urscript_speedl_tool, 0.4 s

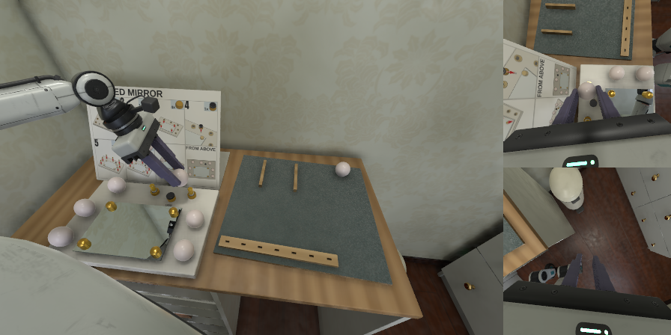R 470 422 8, 0 100 0, 69 0 -72, 27. L -203 408 394, 37 93 2, 6 0 -100, 44. Base. Head 26 44. Camera 1344, 0 70 72, 100 0 0

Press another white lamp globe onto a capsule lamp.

speedl(in_tool([0.000, 0.000, 0.000, 0.00, 0.00, 0.00]), a=5) # right
rq_move(201) # right
speedl(in_tool([-0.164, -0.029, -0.067, 0.00, 0.00, 0.00]), a=5) # left
rq_move(187) # left
set_base([0.000, 0.000, 0.000])
set_head([0.00, 0.00])
